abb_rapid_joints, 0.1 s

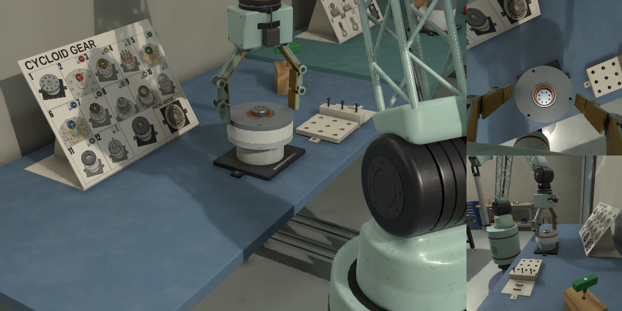R joints 105 23 123 0 34 -4, -121 -572 117, 0 0 -100, -98 18 0, 162. Torso joints 31. Base. Camera 691 471 653, -52 -73 -44, -81 58 -2
MoveAbsJ [104.6,22.8,123.4,-0.4,34.0,-4.1], vmax, fine, tool0;
g_MoveTo 161.5;
Set_torso [31.4];
Set_base [0.0,0.0,0.0];

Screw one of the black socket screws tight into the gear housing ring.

MoveAbsJ [105.2,21.4,122.5,0.4,36.1,-5.9], vmax, fine, tool0;
g_MoveTo 121.5;
Set_base [0.1,-0.1,0.0];
